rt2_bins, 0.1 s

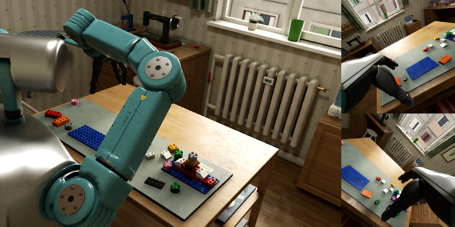R 432 70 341, 0 0 -100, 100 0 0, 96, tips 15 -12 123, 21 106 124, 4 106 125. L 412 385 218, -2 -28 -96, -100 -3 4, 96, tips 15 12 123, 21 -106 124, 4 -106 125. Camera -209 -617 750, 73 50 -47, 61 -79 9

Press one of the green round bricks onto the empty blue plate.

0 128 128 128 128 128 128 0 128 128 128 128 128 128 128 128 128 134 118 126 127 127 123 0 128 128 128 128 128 128 128 128 128
